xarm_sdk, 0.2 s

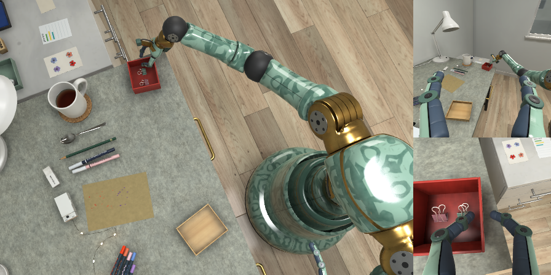R 422 -574 33, 62 -11 -77, -17 -99 1, 17, tips 0 -14 97, 0 14 96. L 314 69 339, 31 -95 -7, -95 -31 0, 83, tips 0 50 96, 0 -49 97. Camera 431 -58 1047, -9 -21 -97, -92 39 0
right.set_servo_cartesian([422.4, -573.5, 32.9, 179.2, -39.4, -9.2])
right.set_gripper_position(177)
right.move_thumb(0.0, -14.1, 96.5)
right.move_index(0.0, 14.2, 96.5)
left.set_servo_cartesian([314.1, 69.0, 339.3, 176.9, -85.9, -68.9])
left.set_gripper_position(850)
left.move_thumb(0.0, 49.7, 96.4)
left.move_index(0.0, -49.4, 96.7)

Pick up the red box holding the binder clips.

right.set_servo_cartesian([422.3, -573.6, 32.9, 179.2, -39.4, -9.2])
right.set_gripper_position(90)
right.move_thumb(0.0, -9.8, 96.5)
right.move_index(0.0, 10.5, 96.4)
left.set_servo_cartesian([314.1, 68.9, 339.2, 177.3, -85.9, -69.3])
